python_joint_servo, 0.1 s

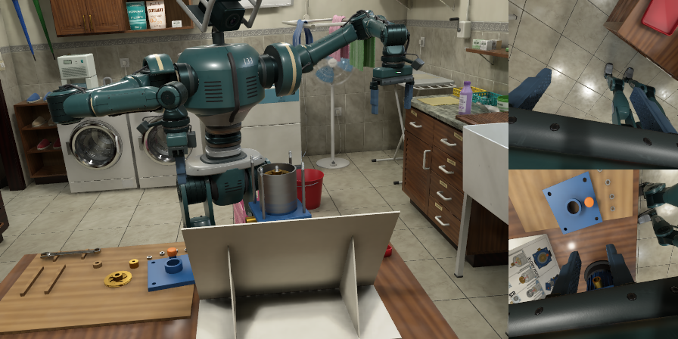R joints 87 61 -83 118 -90 94 -18, 398 -252 1078, 1 -1 -100, -96 26 -1, 36. L joints -19 116 21 105 114 -84 23, 395 406 1168, 0 0 -100, 0 -100 0, 110. Torso joints 496. Base. Camera 1488 -484 1463, -88 35 -33, 39 92 -6
right.servo_j([1.512, 1.064, -1.449, 2.061, -1.570, 1.648, -0.309])
right.gripper.move(0.036)
left.servo_j([-0.324, 2.017, 0.367, 1.838, 1.982, -1.472, 0.400])
left.gripper.move(0.110)
torso.move(0.496)
base.move(0.000, 0.000, 0.000)

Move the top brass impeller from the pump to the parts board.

right.servo_j([1.576, 0.936, -1.403, 1.997, -1.496, 1.723, -0.255])
